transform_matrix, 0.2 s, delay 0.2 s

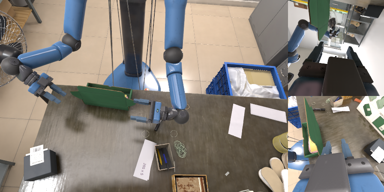R 569 -277 230, 27 74 -61, 96 -24 14, 35. L 591 74 207, -8 -100 0, 100 -8 0, 78. Base. Camera 927 104 973, -47 1 -88, -6 100 5
right matrix: 0.042 0.961 0.275 0.569 0.623 -0.240 0.744 -0.277 0.781 0.140 -0.609 0.230; gripper: 0.035
left matrix: 0.000 0.997 -0.080 0.591 0.002 -0.080 -0.997 0.074 -1.000 0.000 -0.002 0.207; gripper: 0.078
base: 0.000 0.000 0.000

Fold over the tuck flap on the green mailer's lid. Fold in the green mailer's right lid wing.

right matrix: 0.036 0.959 0.280 0.562 0.621 -0.241 0.745 -0.279 0.783 0.147 -0.605 0.234
left matrix: 0.008 0.997 -0.079 0.584 0.004 -0.079 -0.997 0.072 -1.000 0.007 -0.004 0.212
base: -0.068 -0.022 -0.003
